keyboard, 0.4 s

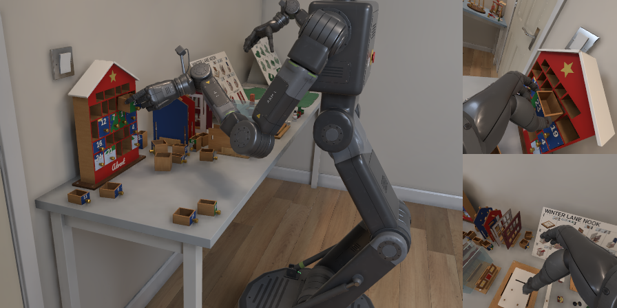R 124 250 1928, -17 86 -47, -94 0 35, 96, tips 15 -12 123, 21 106 124, 4 106 125, -13 107 122, -28 104 102. L -293 344 1374, -82 42 38, 41 0 91, 36, tips 14 -13 125, 14 -81 126, 6 -45 63, -10 -43 56, -22 -42 51. Base. Camera 587, 1 35 94, 100 -3 0

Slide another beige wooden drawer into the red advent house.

L> a19 r3 w9 k2 q4 l5 x15
